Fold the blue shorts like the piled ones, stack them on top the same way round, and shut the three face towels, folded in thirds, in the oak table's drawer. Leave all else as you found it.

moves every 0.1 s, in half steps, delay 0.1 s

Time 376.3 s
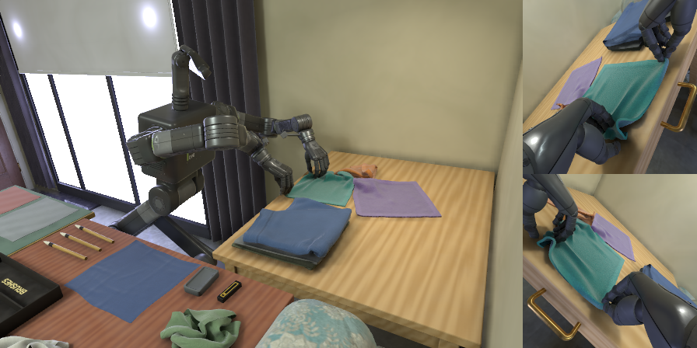C523 R510651556507600498594493466000t517547623i523557627m504552625r489543619l472549609e465573496 L542653596500600501450499587027t514475625i521433625m504433625r488431621l473433610e496625684

L494498507t500508500i499488499m500486500r500488499l500491500
Lt500507500i499489499m500488500
Li500494500r499501501
Li501500501m500498500r499506501
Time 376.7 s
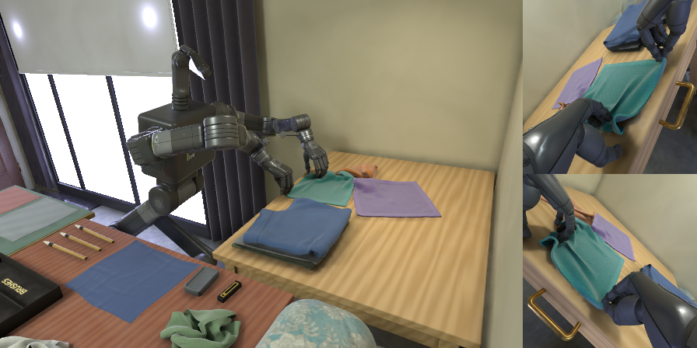C523 R510651556507600497594493466000t517547623i523557627m504552625r489543619l472549609e465573496 L541653598500600500450500587048t515482625i520419624m504418625r488417620l473422610e495624686

Li501505501m500501500
Li501506501m500502501r500504500
Lm500503501
Li500502500m500503501r500502500
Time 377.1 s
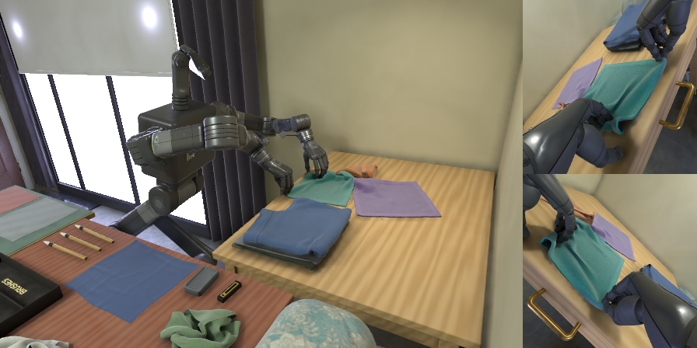C523 R510651556507600498594493466000t517547623i523557627m504552625r489543619l472549609e465573495 L541653598500600500451500587049t515483625i521421625m504417625r487422621l473421610e495624686

Lm500504500
Lm499504500
L498496501t500499500i500501500m500503500l500501500
L496486501500496500500t500497500i500502500m500501500r500504500l500504500
L497470503500492500500t501490499i500505500m500502500
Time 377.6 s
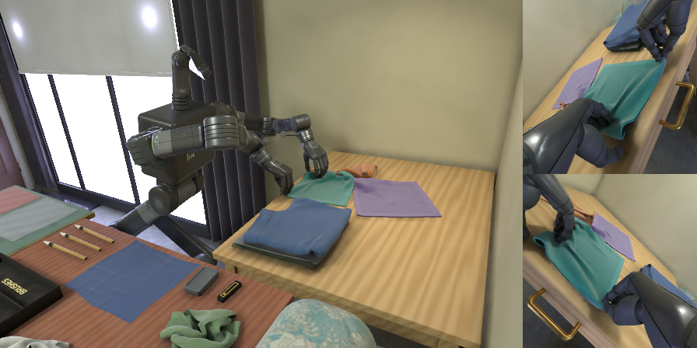C523 R510651556507600498594493466000t517547623i523557627m504552625r489543619l472549609e465573496 L541653598500600500450500587045t515483625i521424625m504422625r487424621l473422610e495624686

L498454505500486500500t500498500i500501500m500501500r500502500l500502500
L497442510500482500500t500491498i500505499m500504499r500503500l500504500
L497438514500476500500t499502500i500501500m500503500r500500501l500500499
L499438520500470500500t500497500i500502500m500501500r500503500l500503500
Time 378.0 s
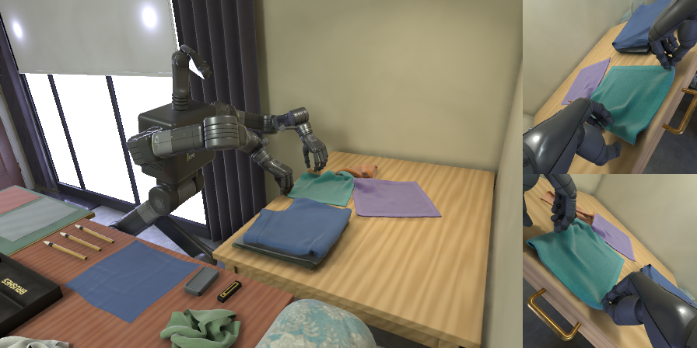C523 R510651556507600497594493466000t517547623i523557627m504552625r489543619l472549609e465573496 L541645599500600500442500582033t515475624i521429625m504425625r487428621l473427610e496622686

L499442524500466500500t501488497i500506499m500503499
L500446528500468500500t500500501i500502500m500505500r500502500
L500456528502472499500t500497500i500502500m500502500
L501466523502480499500t501492498i500505499m500504500
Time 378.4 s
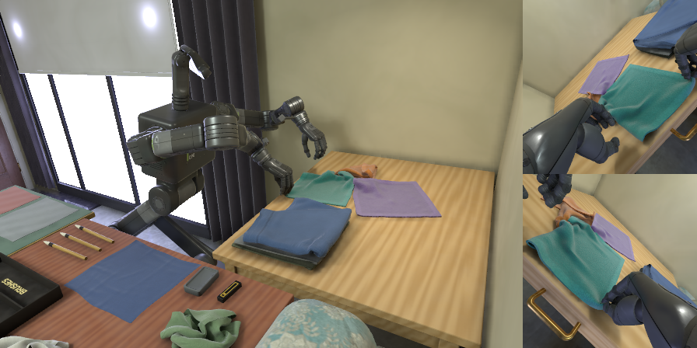C523 R510651556507600497594493466000t517547623i523557627m504552625r489543619l472549609e465573496 L542633605500600499425501566026t515472624i521432625m504429625r487430622l473429610e497616688

L499480513t500504501i500499501m500501501
L500490504500496500500m500501500
Lt499509502
Li500499500
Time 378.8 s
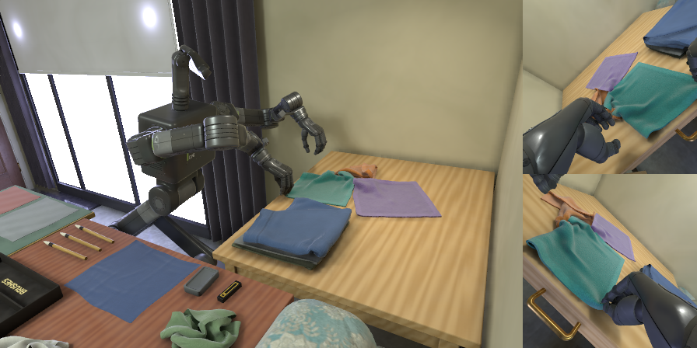C523 R510651556507600497594493466000t517547623i523557627m504552625r489543619l472549609e465573495 L542631607500600500422500562028t515474624i521431626m504431625r487430622l473429610e496615689

hold
L493504492499500498500
L485512482
L476526471497498497500
L470536462495496493500
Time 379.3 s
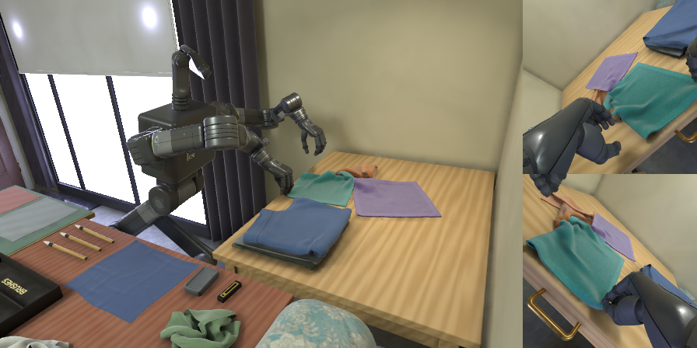C523 R510651556507600497594493466000t517547623i523557627m504552625r489543619l472549609e465573495 L541632606501600499422501562030t515475625i521431625m504431625r487430622l473429610e496616688

L470548460495494491500e493524494
L472554461495496493500
L478552470495498493500
L483546479496500495500
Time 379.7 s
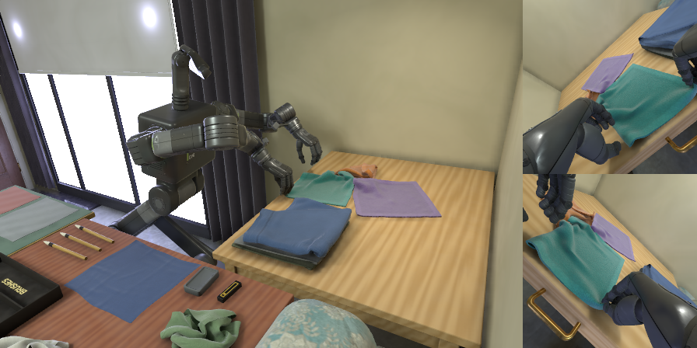C523 R510651556507600497594493466000t517547623i523557627m504552625r489543619l472549609e465573495 L536641598505600497420506559030t515475625i521431625m504431625r487430622l473429610e496620687

L489530489
hold
hold
hold
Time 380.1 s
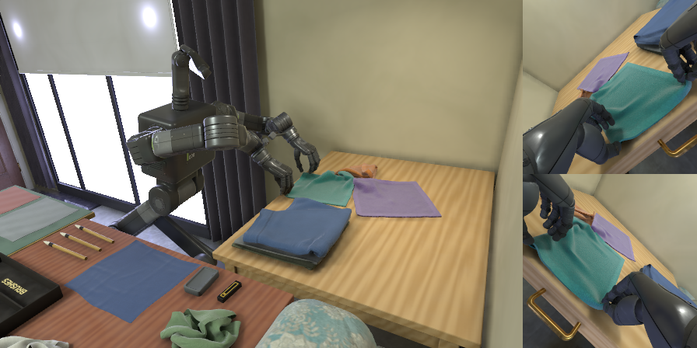C523 R510651556507600497594493466000t517547623i523557627m504552625r489543619l472549609e465573496 L534648596507600495420509559030t515475625i521431625m504431625r487430622l473429610e494624687

L497502499
L497508499
L497514499
L497518499
L499520498
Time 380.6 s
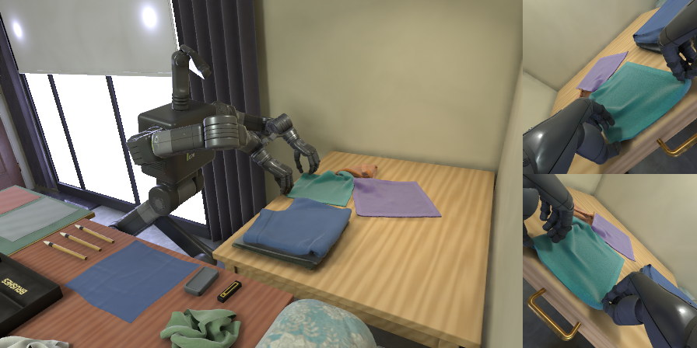C523 R510651556507600497594493466000t517547623i523557627m504552625r489543619l472549609e465573496 L534650596507600495420509559030t515475625i521431625m504431625r487430622l473429610e493625687

L497520499
L497518499
L497512499
hold
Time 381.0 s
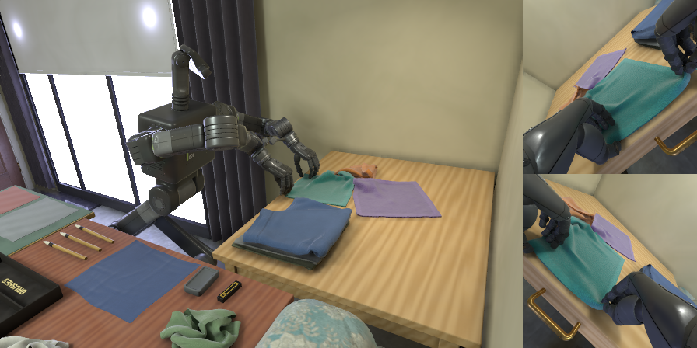C523 R510651556507600497594493466000t517547623i523557627m504552625r489543619l472549609e465573496 L534654596507600495420509559030t515475625i521431625m504431625r487430622l473429610e492626687

L498506501500500500500m500500501
hold
hold
hold
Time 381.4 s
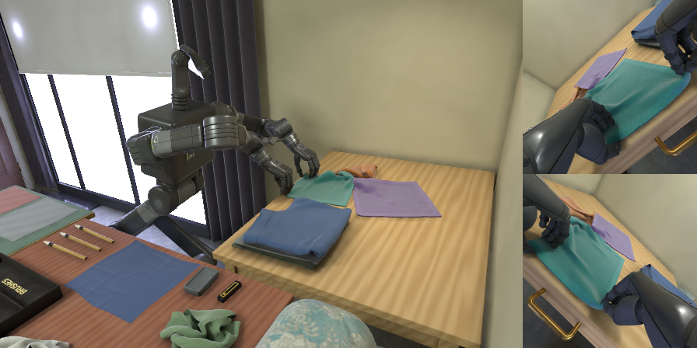C523 R510651556507600497594493466000t517547623i523557627m504552625r489543619l472549609e465573496 L534654596508600494420510559030t515476625i521431625m504431625r487430622l473429610e492626688

L499506498t500497499i500502499r500504500l500504500
L499506498499500498500t501489498i500505499m500502500r500506500l500506500
L501506497t502478494i499510498m500505499
Lt503469488i499516496m500508498
L499504498499500498500t504468483i499519493m500511496r500502500l500502500
L499502498t503476487i500517494m500510497r500503500l500503500
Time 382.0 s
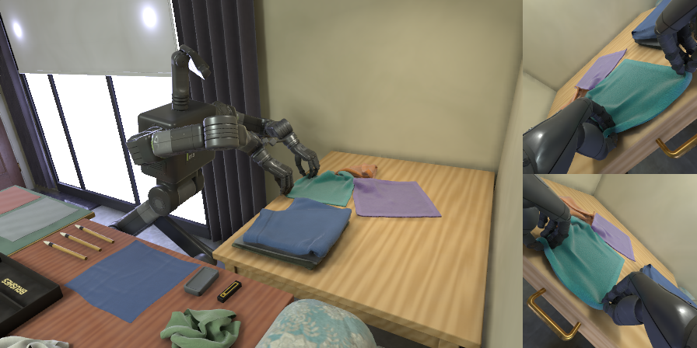C523 R510651556507600498594493466000t517547623i523557627m504552625r489543619l472549609e465573496 L535654595509599494420511559004t517457620i520440624m504436624r488436622l473434610e492626687

L499502498497500499500t503478489r500503500
L499502498497500499500t503477487i499518493m501508498r500503500l500503500
L499502498497498497500i498519493m501509498r500504500l500504500
L499502498499498496500t503476487i499520492
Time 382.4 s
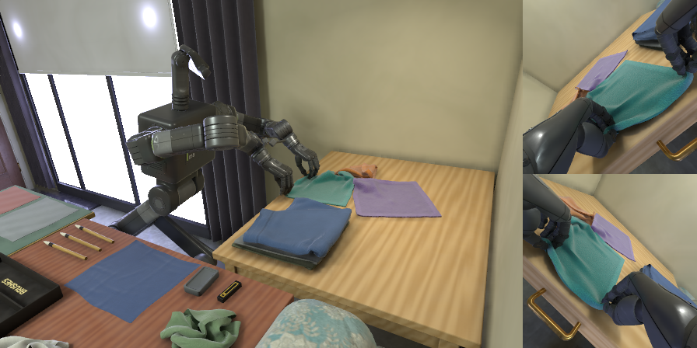C523 R510651556507600497594493466000t517547623i523557627m504552625r489543619l472549609e465573496 L535654595511599492421514559000t517454619i521439624m504440623r488440622l473438610e491626688

L499502498498500494500t503475485i500521491m500509497
L499502498496500495500t503473485i499522491m500509497r500502500l500502500
L499504498496500495500t502473484i496523491m501509497r500502500l500502500
L497502499496500495500m501508497r500502500
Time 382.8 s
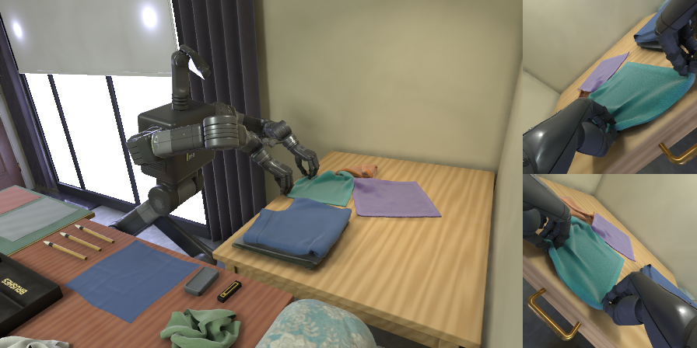C523 R510651556507600498594493466000t517547623i523557627m504552625r489543619l472549609e465573496 L536654594514598490421517559000t519453619i524440625m504443623r488443622l473441610e490626689

Lt502474485m501508497r500502500l500502500
L497502499499500498500t503477487i500523491m501507498r500502500
L498502501t503480490i501522492l500502500
L498502501500500500500t503477487i501524491
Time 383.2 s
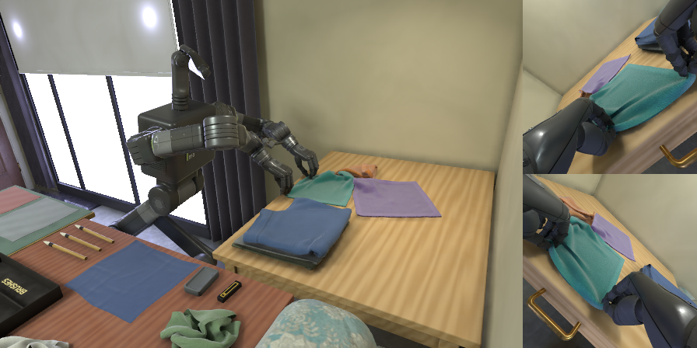C523 R510651556507600498594493466000t517547623i523557627m504552625r489543619l472549609e465573496 L536654594517598488421521558000t516452620i518438626m504444623r488446622l473443610e489626690

Lt504472483i501526489m501509497r500501500
Lt504471482i501527488l500501499
Lr500501500
Lt504470481i500528488m501510496
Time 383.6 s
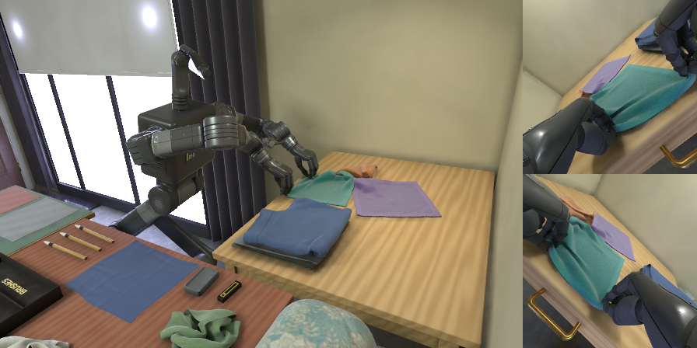C523 R510651556507600497594493466000t517547623i523557627m504552625r489543619l472549609e465573496 L536654594517598488422521558000t518453620i520439626m504444624r488447622l473445609e489626690

Lr500501500l499501500
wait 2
R499494498500498500500 L499494498502500506500r500501500
R499488498499496498500 L500482500505500509500i499528487
R503478497499492498500 L502468499509500512500
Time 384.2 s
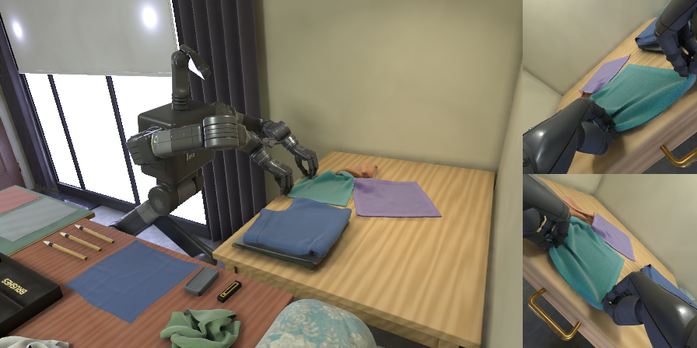C523 R510650556507600497594493467000t517547623i523557627m504552625r489543619l472549609e465572495 L536653594515598489421518559000t518453621i521439626m504444624r488449622l472446609e490626689

R507474495499490498500 L502458499511500513500m501511495
R514470492501492502500 L506456498510500515500
R520468490503494507500 L509458496510500515500
R527466487504496511500 L518462491510500513500t503469480
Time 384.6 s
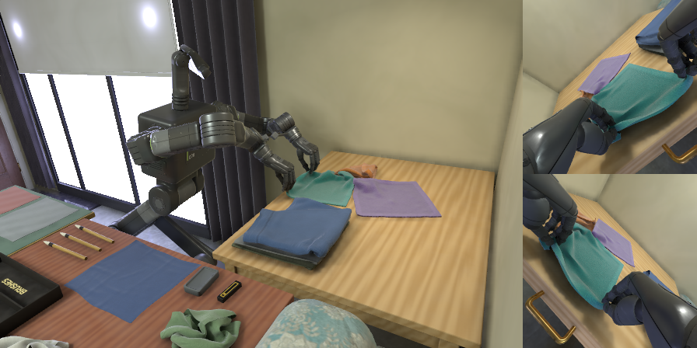C523 R512646555507600498596493472000t517547623i523557627m504552625r489543619l472549609e463570493 L537646595506600495420508559000t519453621i522439626m505444624r488449622l472446609e495625685

R535466484505496513500 L527464485511500511500
R538472483503496514500 L534470482509500512500
R540476482503496514500 L536476482509500512500
R540486482504498516500 L536484482510500513500
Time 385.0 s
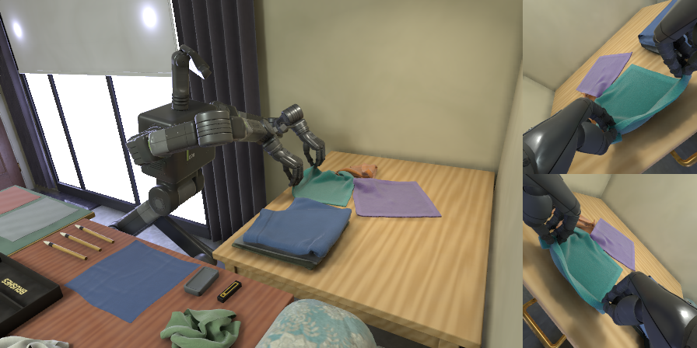C523 R520640552496600501597504475000t517548623i523557627m504552625r489543619l472549609e461568491 L543640592497600502420497560000t519453621i522439626m505444624r488449622l472446609e504624674

R542494481504498516500 L536492482511500513500
R542502481504500516500 L536500482511500513500
R544504481504500516500 L538504481510500513500
R543508483504500516500 L538506481510500513500
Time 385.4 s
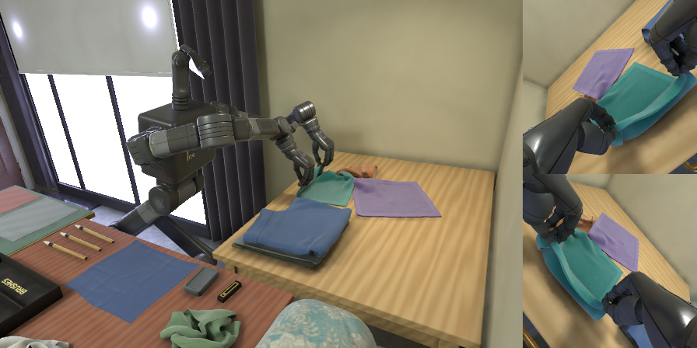C523 R527640549487599503596514475000t517548622i523557627m504552625r489543619l472549609e462570491 L549640589489599508421486559000t519453621i522439626m505445624r488449622l472446609e509623666

R541510484505500517500 L534510482510498513500l500501500
R535514484504500516500 L530514484511498511500
R529518487505500513500 L525518486508500510500
R525528488504500511500 L521524488508500510500
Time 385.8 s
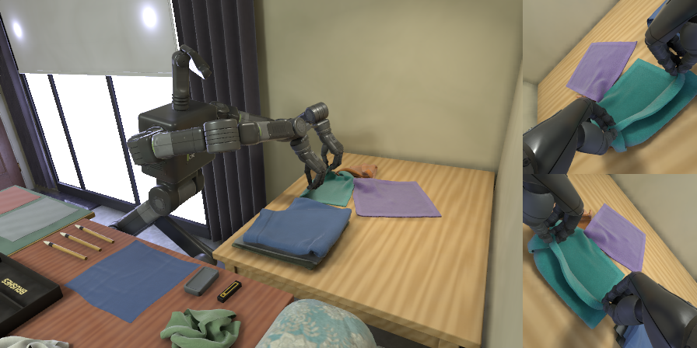C523 R535642546476597506594525476000t517548622i523557627m504552625r489543619l472549609e465575495 L556642586480597515422475557000t519453621i522440626m505445624r488449622l472447609e513622657

R522534491502500512500 L518528491508500510500
R518534491502500510500 L514528492507500508500
R510528494501500508500 L509524495505500507500
R504516494 L503512497
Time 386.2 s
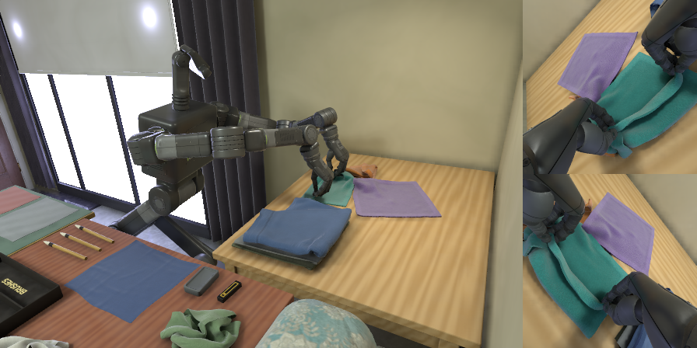C523 R539649545468594508591533477000t517548622i523557627m504552625r489543619l472549609e469582499 L560648585473594520424467556000t519454621i522440626m505445624r488449622l472447609e515622651

R499504498501500502500
L497498499
hold
hold
R497498499499500496500t504532480i496471487m501489494r499502501l500501500 L497498499499500498500t502471483i498526489m500509496l500499500
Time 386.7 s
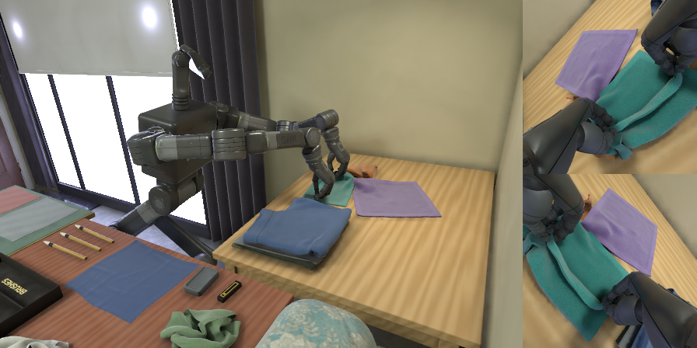C523 R539650544467594508591534477000t517548622i523557627m504552625r489543619l472549609e469582500 L560649584473594520424466556000t519454621i522440626m505445624r488449622l472447609e515622651

R497498499498500494500t501518491i497481492m501494497r499505502l500503500 L497498499498500494500t499486493i499516494m499504498r500496500l500496501
R497498499498500490500t499495500i498497497m501504499r499512502l500509500 L497496499495500491500t497504501i499506498m499498500r500493500l500493500
R497496499498500488500t499493502i498496498m501502500r499509502l500505500e495488493 L497496499492500490500t497511503i499502499m499497501r500493500l500493500
R497496499497500486500t498485502i497501497m501507500r500509501l500509500 L497496499492500490500t496516503i499499499m500492501r500492500l500493500
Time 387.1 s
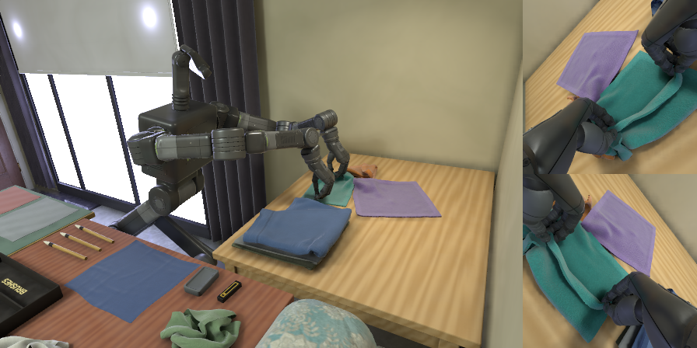C523 R540650544470595507592531476000t517548622i523558627m503552625r488548620l472553609e469582499 L560649584476595518423470556000t518455621i522439626m504445624r488446622l472443609e514623652

R497496499497500486500t498488502i498497497m501504500l500504500 L499496498494500490500t496513503i500500499m500495501r500497500l500497500
R496498500498500490500t499485501i499506498m501509500r500509500l500508500 L499498498495500491500t498510501i500496499m500494500r500495500l500495500
R497498499499500492500t500493500i500506500m500506500l500506500 L499498498495500493500t500503500i500497500m500498500
Rt500498500i501505501 L497498499496500495500t501500499
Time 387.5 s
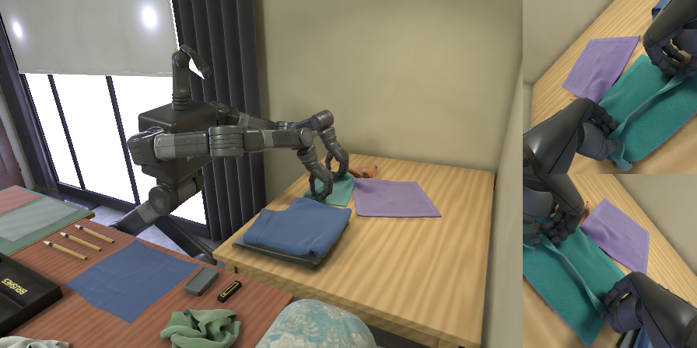C523 R540650544479598505594522476016t514529625i520560624m505562625r488560621l472562609e467579497 L560649584482598513422478558019t514471625i521439625m504437625r488438622l472436609e513624655

R497498499r500502500
Rl500501500 Lt500499500
hold
hold
R497496499499500496500t500499500i500501501r500501500l500501500 L500496500499500498500t500501500i500499500m500499500r500499500l500499500
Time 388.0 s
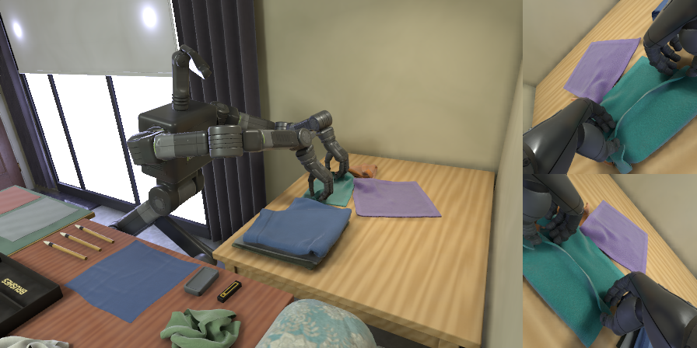C523 R540650544480598505595521476019t515530625i521563625m504564625r488564621l472566609e467579496 L560649584484598512421480558019t515470624i521437625m504437625r488436622l472434609e512625656

R497498499499500492500t500497500i500503501m500503501r500503500l500503500 L499496498496500495500t500503500i500497500m500497500r500497500l500497500
R499498498497500486500i500503500m500503500r500503500l500503500 L499496498492500490500i500497500r500497500
R499498498496500484500 L499498498490500487500
R499498498495500483500t501497500i500503500m500503500r500503500l500503500 L502498499490500485500t500503500i500497500m500497500r500497500l500497500
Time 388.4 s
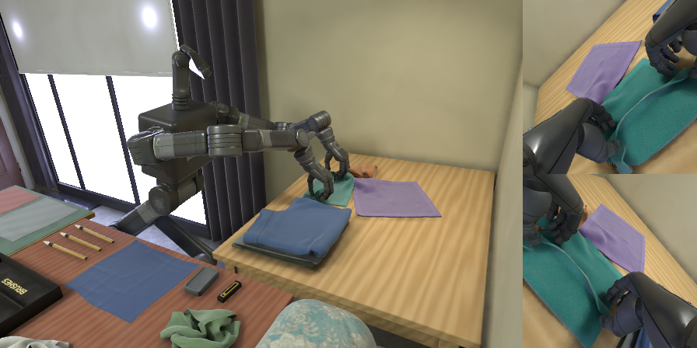C523 R540650544486599504596515475024t514527625i521566626m504566625r488566621l472568609e467579496 L561649583488599509420485559024t515472624i521434625m504434625r488433622l472431609e512625657

R499500498495500483500t501498500i500502500m500502500r500502500l500502500 L501498497490500485500
R499500498495500483500t500496500i500504500m500504500r500504500l500504500 L501496497490500485500t500504500i500496500m500496500r500496500l500496500
R499498498496500484500t500499500i500502500m500501500r500502500l500502500 L501496497490500485500t500502500i500498500m500498500r500498500l500498500
R499498498497500486500t500497500i500504500m500503500r500504500l500504500 L499496498491500488500t500504500i500497500m500497500r500497500l500497500
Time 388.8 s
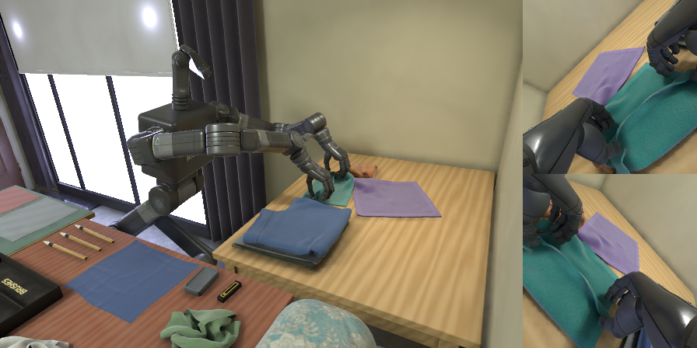C523 R541650544498600500597502475031t515524625i521570626m504570625r488570621l472572609e466577494 L562649583499600501420499559031t515476624i521430625m504430625r488430622l472427609e509628662

R499498498498500488500 L499498498493500492500
L499498498496500495500t500502500r500498500l500498500
Rm500501500
R497498499t500499500
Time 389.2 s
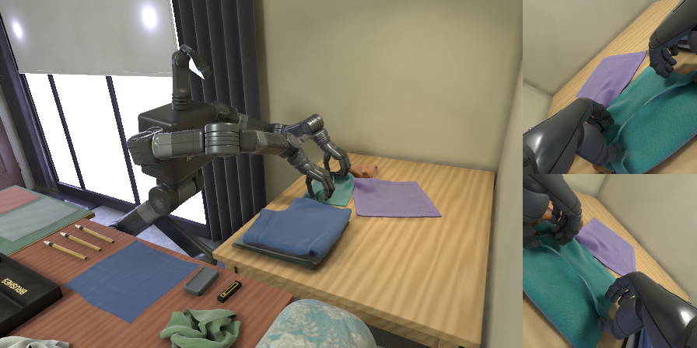C523 R542651544503600499597496475036t515522625i521572626m504572625r488573622l472575609e465577494 L562649583503600498420504559036t515479624i521428625m504428625r487427622l472425609e507629664

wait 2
R512500493499500498500 L511498489499500498500e505496492
R530500488500500496500 L526500479499500496500
R545500483499500492500 L540500470495500493500
R547500482498500490500 L543500468495500491500
